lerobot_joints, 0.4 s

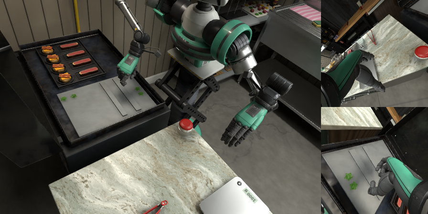R joints 114 38 -117 128 56 -62 81, 412 -38 71, 0 -7 -100, 94 34 -3, 22, tips 16 21 106, 17 72 107, 6 44 74, -10 40 66, -21 39 60. L joints -7 49 59 122 69 -106 -5, 322 495 194, 0 0 -100, -100 0 0, 96, tips 15 12 123, 21 -106 124, 4 -106 125, -13 -107 122, -28 -104 102. Torso joints 298. Base. Camera 943 668 848, -52 -46 -72, -76 64 14
{"right_j1.pos": 114.5, "right_j2.pos": 37.6, "right_j3.pos": -116.7, "right_j4.pos": 128.0, "right_j5.pos": 56.2, "right_j6.pos": -62.4, "right_j7.pos": 80.7, "right_grip.pos": 23, "right_thumb_x.pos": 16.4, "right_thumb_y.pos": 21.1, "right_thumb_z.pos": 106.2, "right_index_x.pos": 16.8, "right_index_y.pos": 71.9, "right_index_z.pos": 107.1, "right_middle_x.pos": 6.4, "right_middle_y.pos": 43.7, "right_middle_z.pos": 74.5, "right_ring_x.pos": -10.0, "right_ring_y.pos": 40.2, "right_ring_z.pos": 66.2, "right_little_x.pos": -21.3, "right_little_y.pos": 38.9, "right_little_z.pos": 59.6, "left_j1.pos": -6.7, "left_j2.pos": 48.7, "left_j3.pos": 58.6, "left_j4.pos": 122.1, "left_j5.pos": 68.6, "left_j6.pos": -105.9, "left_j7.pos": -4.6, "left_grip.pos": 100, "left_thumb_x.pos": 15.0, "left_thumb_y.pos": 12.0, "left_thumb_z.pos": 123.1, "left_index_x.pos": 21.1, "left_index_y.pos": -105.6, "left_index_z.pos": 124.2, "left_middle_x.pos": 3.9, "left_middle_y.pos": -106.2, "left_middle_z.pos": 125.3, "left_ring_x.pos": -12.6, "left_ring_y.pos": -106.9, "left_ring_z.pos": 121.5, "left_little_x.pos": -28.2, "left_little_y.pos": -104.4, "left_little_z.pos": 102.2, "t1.pos": 298.3, "forward.pos": 0.0, "left.pos": 0.0, "turn_left.pos": 0.0}

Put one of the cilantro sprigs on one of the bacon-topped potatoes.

{"right_j1.pos": 107.2, "right_j2.pos": 33.3, "right_j3.pos": -117.6, "right_j4.pos": 130.6, "right_j5.pos": 45.2, "right_j6.pos": -57.6, "right_j7.pos": 85.0, "right_grip.pos": 22, "right_thumb_x.pos": 16.5, "right_thumb_y.pos": 21.0, "right_thumb_z.pos": 106.2, "right_index_x.pos": 16.8, "right_index_y.pos": 72.2, "right_index_z.pos": 107.2, "right_middle_x.pos": 6.4, "right_middle_y.pos": 43.8, "right_middle_z.pos": 74.6, "right_ring_x.pos": -10.1, "right_ring_y.pos": 40.5, "right_ring_z.pos": 66.0, "right_little_x.pos": -21.3, "right_little_y.pos": 38.9, "right_little_z.pos": 59.2, "left_j1.pos": -7.2, "left_j2.pos": 48.1, "left_j3.pos": 58.2, "left_j4.pos": 122.3, "left_j5.pos": 68.1, "left_j6.pos": -105.4, "left_j7.pos": -4.9, "left_grip.pos": 100, "left_thumb_x.pos": 15.0, "left_thumb_y.pos": 11.9, "left_thumb_z.pos": 123.1, "left_index_x.pos": 21.1, "left_index_y.pos": -105.6, "left_index_z.pos": 124.2, "left_middle_x.pos": 3.9, "left_middle_y.pos": -106.2, "left_middle_z.pos": 125.3, "left_ring_x.pos": -12.6, "left_ring_y.pos": -106.9, "left_ring_z.pos": 121.5, "left_little_x.pos": -28.2, "left_little_y.pos": -104.4, "left_little_z.pos": 102.2, "t1.pos": 302.5, "forward.pos": 0.0, "left.pos": 0.0, "turn_left.pos": 0.0}
